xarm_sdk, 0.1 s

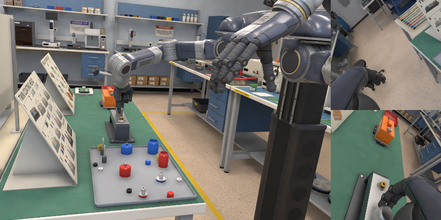R 480 -390 965, 0 0 -100, -30 -95 0, 20, tips 10 29 123, 25 62 125, 6 66 125, -10 43 56, -22 42 51. L 362 380 1226, 0 0 -100, -100 0 0, 96, tips 15 12 123, 21 -106 124, 4 -106 125, -13 -107 122, -28 -104 102. Base. Camera 664 867 1314, -29 -92 -26, -96 28 8
right.set_servo_cartesian([480.0, -390.0, 964.8, 180.0, -0.2, -17.5])
right.set_gripper_position(175)
right.move_thumb(9.6, 29.0, 123.4)
right.move_index(24.6, 61.7, 124.9)
right.move_middle(6.4, 65.7, 125.2)
right.move_ring(-10.0, 42.8, 55.9)
right.move_little(-22.0, 42.0, 51.0)
left.set_servo_cartesian([361.8, 380.3, 1225.8, 179.8, 0.1, -90.2])
left.set_gripper_position(850)
left.move_thumb(15.1, 12.0, 123.1)
left.move_index(21.1, -105.7, 124.2)
left.move_middle(4.0, -106.2, 125.3)
left.move_ring(-12.5, -106.9, 121.5)
left.move_little(-28.1, -104.4, 102.2)
base.move(0.0, 0.0, 0.0)

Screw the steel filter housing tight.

right.set_servo_cartesian([478.0, -389.5, 964.8, 179.9, -0.1, -29.8])
right.set_gripper_position(39)
right.move_thumb(23.1, 56.5, 113.5)
right.move_index(21.7, 49.8, 120.8)
right.move_middle(5.6, 50.9, 119.2)
right.move_ring(-10.5, 42.2, 56.6)
right.move_little(-21.6, 42.0, 50.9)
left.set_servo_cartesian([361.8, 380.0, 1226.1, 179.8, 0.2, -90.3])
